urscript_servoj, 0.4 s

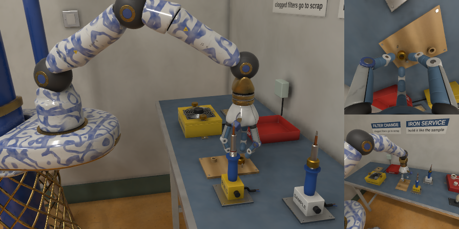R joints 11 52 11 74 -11 56 -134, 629 -43 47, -1 0 -100, -72 69 0, 34, tips 0 -25 146, 21 13 147, -21 12 147. Torso joints 511. Base. Camera 567 -866 474, -15 92 -35, 99 15 -5
servoj([0.1921, 0.9033, 0.1990, 1.2837, -0.1896, 0.9785, -2.3375])
rq_move(194)
set_thumb([0.000, -0.025, 0.146])
set_index([0.021, 0.013, 0.147])
set_middle([-0.021, 0.012, 0.147])
set_torso([0.511])
set_base([0.000, 0.000, 0.0000])

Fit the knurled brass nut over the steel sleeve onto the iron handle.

servoj([0.1898, 0.9421, 0.1951, 1.2878, -0.1976, 0.9351, -2.3322])
rq_move(206)
set_thumb([0.000, -0.021, 0.146])
set_index([0.017, 0.010, 0.147])
set_middle([-0.017, 0.010, 0.147])
set_base([0.000, 0.000, 0.0001])
